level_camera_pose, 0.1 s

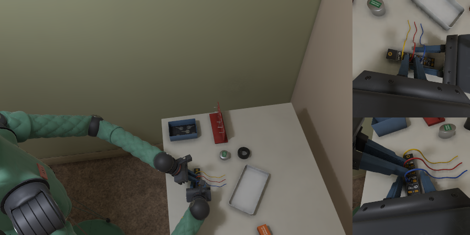R -22 1405 661, -2 57 82, 100 0 2, 46. L -37 1374 679, 62 79 0, 1 -1 -100, 14. Camera 1426, -7 79 61, 100 9 0
R494851415498557582600500502046 L491843420562579500501499400014

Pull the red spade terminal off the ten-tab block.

R494852417 L493846420562579500501499400014
